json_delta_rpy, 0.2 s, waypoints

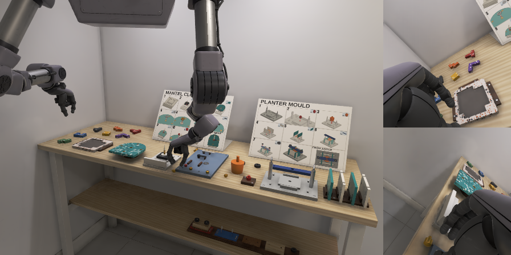R 195 -157 43, 5 9 -99, 49 86 11, 25, tips 15 27 124, 22 67 125, 5 67 125, -11 40 66, -27 38 60. L 361 320 222, 13 -4 -99, -96 26 -14, 12, tips 15 -27 124, 22 -65 125, 5 -43 74, -11 -40 66, -27 -38 59. Base. Camera -863 -114 511, 95 -9 -28, -9 -100 2

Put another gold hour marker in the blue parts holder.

{"right": {"position": {"x": -4.8, "y": 4.0, "z": -5.3}, "rotation": {"roll": -0.2, "pitch": 0.3, "yaw": 1.2}, "thumb": {"thumb_x": 0.1, "thumb_y": 0.0, "thumb_z": 0.3}, "index": {"index_x": 0.2, "index_y": -0.6, "index_z": 0.0}, "middle": {"middle_x": 0.0, "middle_y": 0.0, "middle_z": -0.1}, "ring": {"ring_x": -0.1, "ring_y": -0.1, "ring_z": 0.0}, "little": {"little_x": 0.0, "little_y": 0.0, "little_z": 0.1}}, "left": {"position": {"x": 0.4, "y": -0.2, "z": 0.0}, "grip": 0.13, "thumb": {"thumb_x": 0.0, "thumb_y": -0.2, "thumb_z": 0.0}, "index": {"index_x": -0.6, "index_y": -0.8, "index_z": -0.1}, "middle": {"middle_x": 0.0, "middle_y": 0.0, "middle_z": 0.1}, "ring": {"ring_x": 0.0, "ring_y": 0.1, "ring_z": -0.2}, "little": {"little_x": -0.3, "little_y": 0.2, "little_z": -0.4}}}
